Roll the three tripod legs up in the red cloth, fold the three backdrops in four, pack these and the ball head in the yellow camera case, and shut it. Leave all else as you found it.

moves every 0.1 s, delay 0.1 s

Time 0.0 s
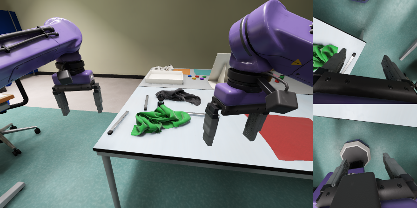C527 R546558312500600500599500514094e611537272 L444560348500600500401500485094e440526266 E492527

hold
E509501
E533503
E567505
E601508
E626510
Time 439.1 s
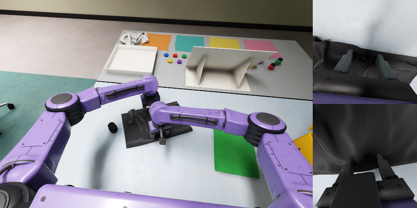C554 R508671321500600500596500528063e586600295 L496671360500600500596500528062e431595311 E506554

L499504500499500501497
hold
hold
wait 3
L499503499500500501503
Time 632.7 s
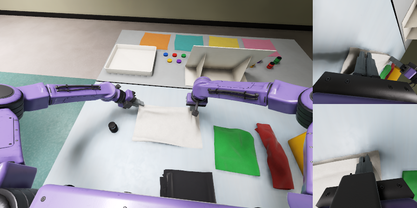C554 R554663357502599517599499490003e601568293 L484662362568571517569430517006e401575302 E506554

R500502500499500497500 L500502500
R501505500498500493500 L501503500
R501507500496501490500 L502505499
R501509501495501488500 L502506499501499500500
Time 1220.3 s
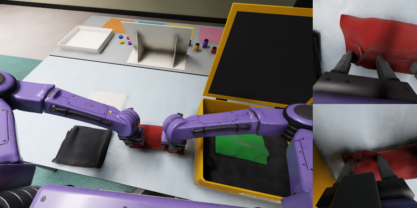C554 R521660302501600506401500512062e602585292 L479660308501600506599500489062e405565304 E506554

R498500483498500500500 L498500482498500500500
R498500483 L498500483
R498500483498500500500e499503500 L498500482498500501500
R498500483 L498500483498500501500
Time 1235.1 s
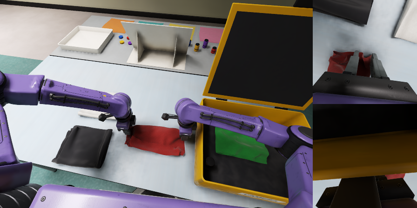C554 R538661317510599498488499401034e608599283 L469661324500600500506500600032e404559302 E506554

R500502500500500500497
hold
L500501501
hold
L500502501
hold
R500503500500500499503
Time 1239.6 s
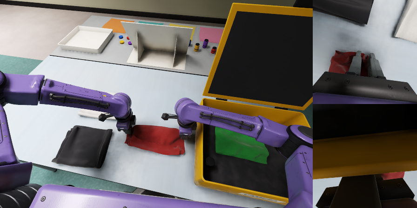C554 R538661317510599497488499401023e608599284 L470661324500600500506500600022e404559302 E506554

hold
R500502501500500500496 L500502501500500500497
hold
R500502500500500500494 L500502500500500500494
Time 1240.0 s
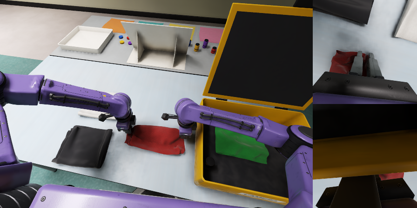C554 R538661317510599498488499401017e608599284 L470661324500600500507500600017e404559302 E506554

hold
R499502501500500500496 L500502500501500501496
L500502500
R499503501 L500502500500500500495
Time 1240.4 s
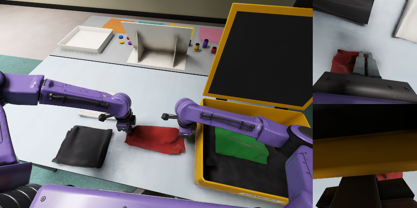C554 R537661317510599498488499401008e608599284 L470661324500600500506500600010e404559302 E506554

L500502500500500500495
R499502501
hold
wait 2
R500502500
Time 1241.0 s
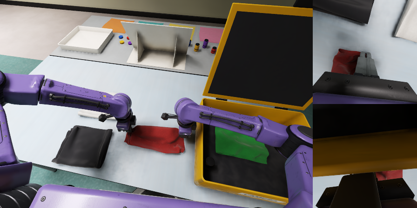C554 R537661317510599498488499401008e608599284 L470661324500600501506499600003e404559302 E506554

hold
hold
hold
hold
hold
hold
hold
hold
R500503500
hold
R500502500
hold
L500503500
hold
L500502500
hold
hold
R500503500
hold
R500502500
hold
hold
hold
hold
hold
hold
hold
hold
hold
hold
R500503500
hold
R500502500
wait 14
R500503500
hold
hold
R500502500
R500501500
L500501500
R500500500 L500500500
hold
hold
hold
hold
hold
hold
hold
R500499501 L500500500
L500499500
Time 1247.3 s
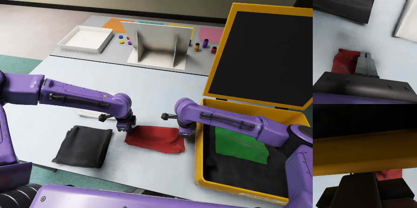C554 R537661316510599498488499401008e608599284 L470661323500600501506500600003e404559302 E506554

R499496501 L500497500
R499495500 L501494500
R499492500 L501492500
R499492500 L502491500
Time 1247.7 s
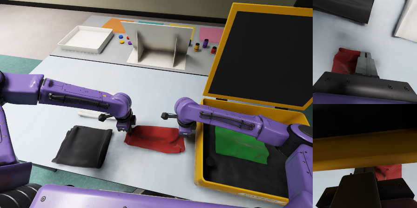C554 R537660317510599498488499401007e608598284 L470660323500600500506500600003e404558301 E506554

R499491500 L502491500
R498490500 L502490500
R498490500 L502490500
R498490500 L502490500
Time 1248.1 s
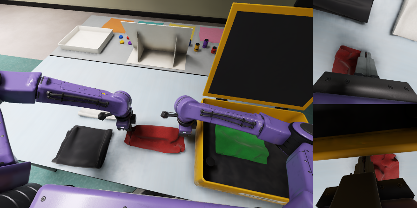C554 R537657317510599498488499401007e608596285 L470657323500600501506499600003e404557301 E506554

R499491500500500500495 L501491500
R499492501 L501492500
R499494500 L501494500
R499495500 L501495500
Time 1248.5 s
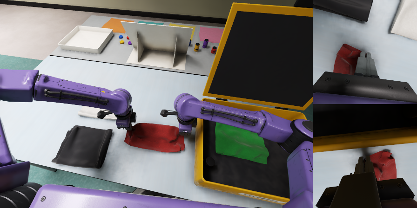C554 R536654317510599498488499401006e608594285 L471654323500600501507499600003e403555300 E506554

hold
hold
hold
hold
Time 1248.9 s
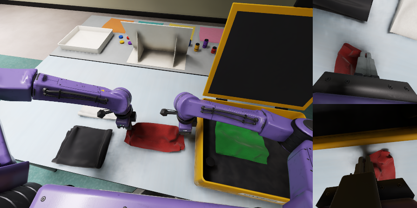C554 R536653317510599498488499401006e608594286 L471653323500600500506500600003e403554300 E506554

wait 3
R499499501 L500499501
R499497502 L500497502
R498495504500501500500e498501501 L499494505
R498492506 L498492507
R498490508 L498490510
R497488510500501500500 L497488512500501500500e496500497
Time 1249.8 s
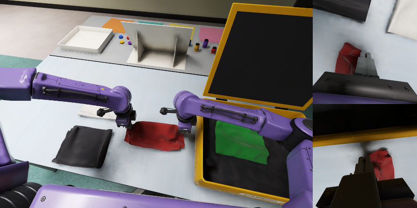C554 R535652318510599498488499401006e607594286 L471652325500600501507499600003e403554300 E506554

R497487511 L497487514
R496487511500502500500 L497487514500502500500
R497487511 L497487514
R497487511 L498487514
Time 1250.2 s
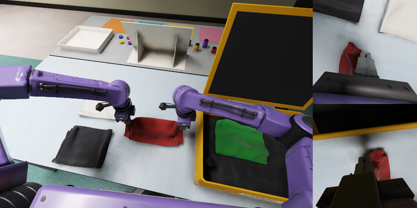C554 R535648321510599497487499401006e605592288 L470648329500600501508500600003e402553299 E506554

R498487511501501500500 L498487515500501500500
R497487512501501500500 L497487515
R497487512500502500500 L497487515500501500500
R497487512 L497487515500501500500
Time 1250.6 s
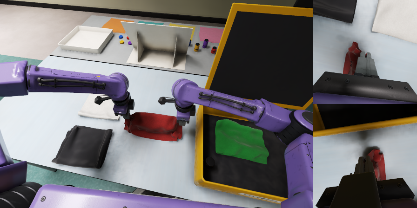C554 R534644325510599498485499401006e604589290 L469644334500600500509500600003e402552298 E506554

R498487512 L498488514500502500500
R498487512500501500500 L499488515
R498487512e495495504 L499488515
R498487512501502500500e494497504 L498487515500501500500
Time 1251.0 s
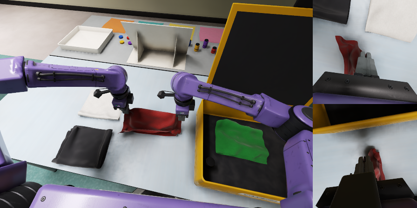C554 R533640329510599497484499401006e602586292 L468640338500600500511500599003e403551298 E506554

R498488512e494497504 L498488515
R498489513 L498488515500501500500
R498490512500501500500 L499489514500501500500
R499491511 L499490512
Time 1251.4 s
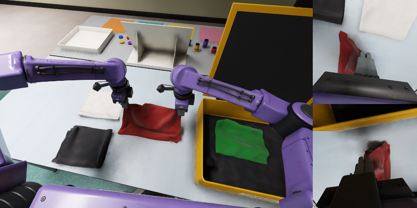C554 R532636333510599497482499402006e600585293 L468636343500600500512500599003e404550299 E506554

R499492508 L499493510500501500500
R499495505 L499495507
R499497503
hold
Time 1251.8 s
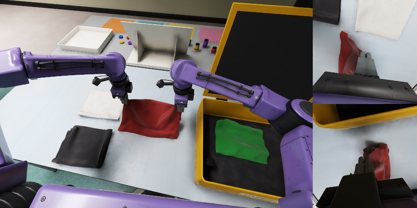C554 R532633336510599497482499402006e598583294 L467633347500600500513500599003e405550299 E506554

R501499501500501500500
hold
hold
hold
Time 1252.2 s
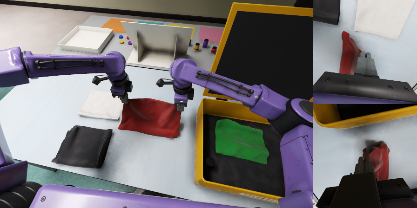C554 R532633336510599497481499402006e598582295 L467633347500600500513500599003e405549299 E506554

hold
hold
hold
hold
